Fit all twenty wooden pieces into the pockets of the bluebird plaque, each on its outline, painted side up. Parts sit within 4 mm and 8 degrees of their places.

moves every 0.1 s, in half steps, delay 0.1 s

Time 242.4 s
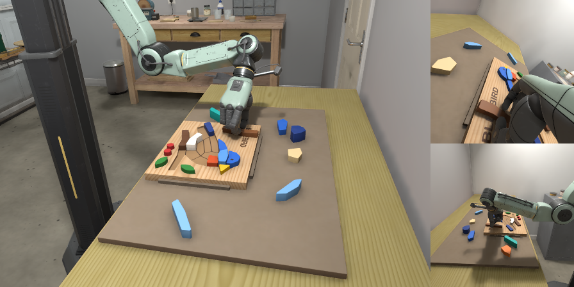C528 R515615487498600497455496411006t522538629i524574631m508552590r487548580e445571546

Rt500502500i500495500
Rt500499499i500499499r500500499
Rt500502498i500497498m500500498r500500497
Rm500499496r500500496
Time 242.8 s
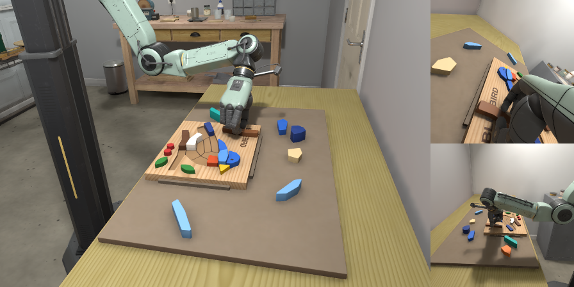C528 R515615487498600497455496411005t522537629i524571631m508553589r487549579e445571546

Rt501504498i501496498
Rt501505498i501495498m500500496r500500496
Rm500500496
Rt501506498i501494498m500500496r500500497
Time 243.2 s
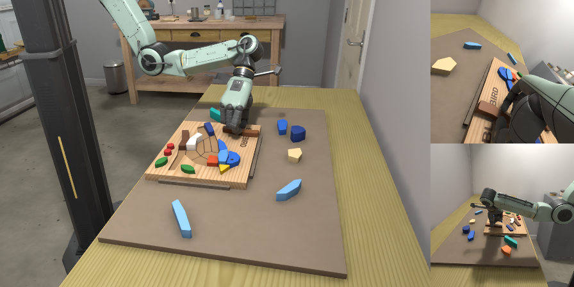C528 R515615487498600497455496411005t522537628i524571631m508552584r487549574e445571546

Rm500500496r500501497
R500498500
R500492500i501494497m500500496r500501497
R500482500
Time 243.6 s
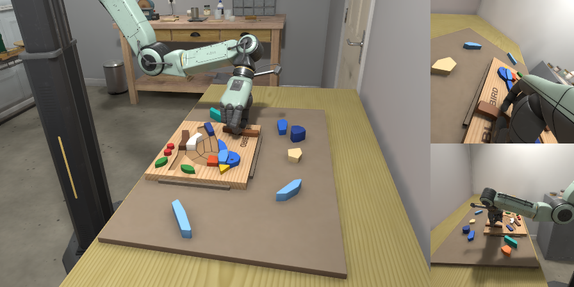C528 R515614487498600497455496411005t523537629i524571631m508552580r487550571e445571546

R499468498t500507497m500501497r500501497
R497460497500498500500
R492468494500490500500
R486484490500484500500m500501499r500501499
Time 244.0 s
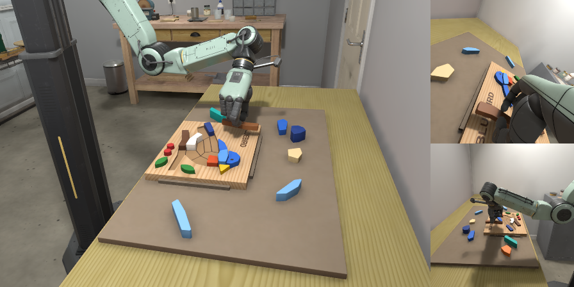C528 R514607486498600497458496409005t522537629i524571631m508553577r487551568e445571546

R481494485500478500500
R475498481500472500500
R472500478500468500500
R469500476498466501500
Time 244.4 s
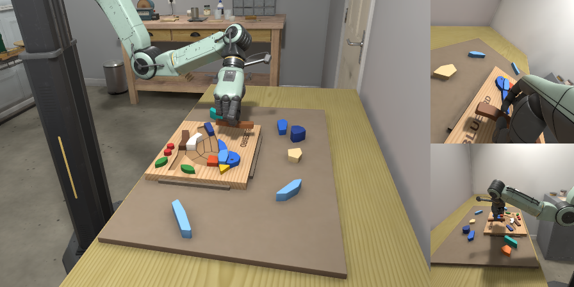C528 R509606482499600497477497403006t522537629i524571631m508554576r487551568e436575546

R469500476498464501500
R470500478499464498500
R470502478499466498500
R469500476500466500500
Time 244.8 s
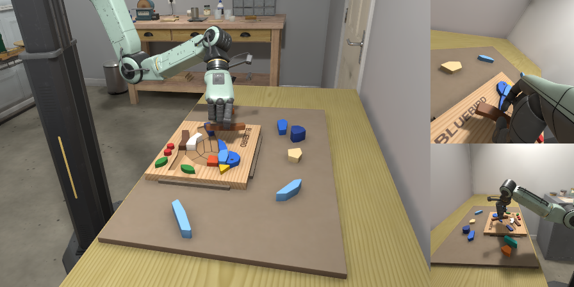C528 R502606477500600496505496400006t522537629i524571631m508554576r487551568e425579548

R469500476500464500500
R469500476497464499500
R469500476497466499500
R469500476500466500500
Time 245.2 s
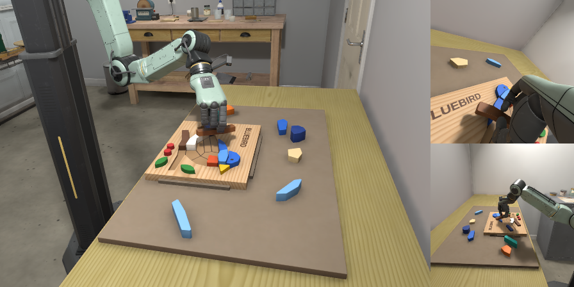C528 R495606472501600496532496405006t522537629i524571631m508554576r487551568e416581549

R469500476500466500500
R469500476500466500500
R469500476499464498500
R469500476499464498500
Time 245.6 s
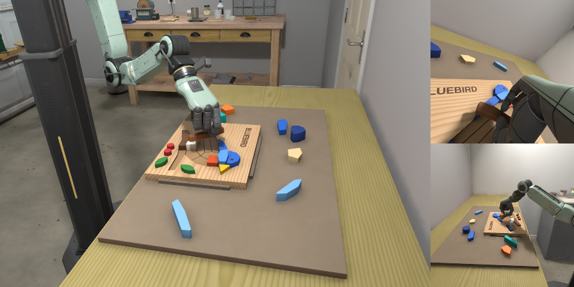C528 R489606466503600496556495418006t522537629i524571631m508554576r487551568e411581549

R469500476500466500500
R471500476498466501500
R471500476498466501500
R469500476500466500500
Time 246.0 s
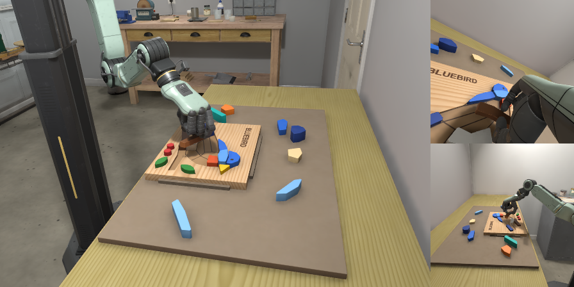C528 R482606461504600496576495435006t522537629i524571631m508554576r487551568e410581546

R469500476502464499500
R469500476500464500500
R471498476500468500500
R474500479500470500500
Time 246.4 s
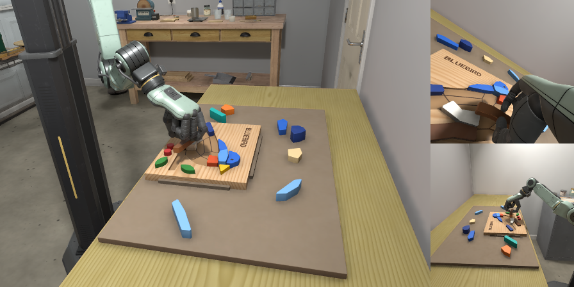C528 R476606456505600498591495458006t522537629i524571631m508554576r487551568e410580539

R478502484500474500500
R484504488500482500500
R489508491500488500500
R492512494501492502500
